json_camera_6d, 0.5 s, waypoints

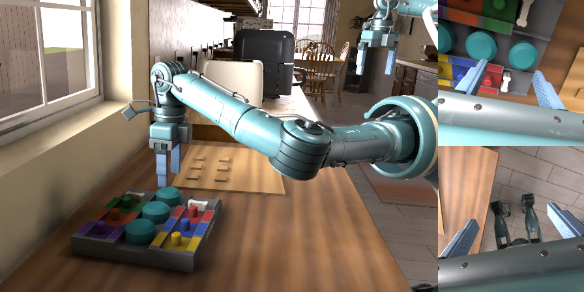R 493 -238 1226, -4 95 30, 92 -8 39, 110. L -107 60 836, -4 95 31, 20 -29 93, 72. Base. Camera 416, 4 -95 -30
{"right": {"position": [0.493, -0.238, 1.226], "rotation": [-0.394, -0.290, 0.872, 0.918, -0.081, 0.388], "gripper": 0.110}, "left": {"position": [-0.107, 0.060, 0.836], "rotation": [-0.978, -0.103, 0.181, 0.204, -0.291, 0.935], "gripper": 0.072}, "base": [0.000, 0.000, 0.000]}

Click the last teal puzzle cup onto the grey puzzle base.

{"right": {"position": [0.493, -0.238, 1.226], "rotation": [-0.394, -0.290, 0.872, 0.918, -0.081, 0.388], "gripper": 0.110}, "left": {"position": [-0.092, 0.008, 0.760], "rotation": [-0.979, -0.099, 0.176, 0.197, -0.282, 0.939], "gripper": 0.105}, "base": [0.000, 0.000, 0.000]}
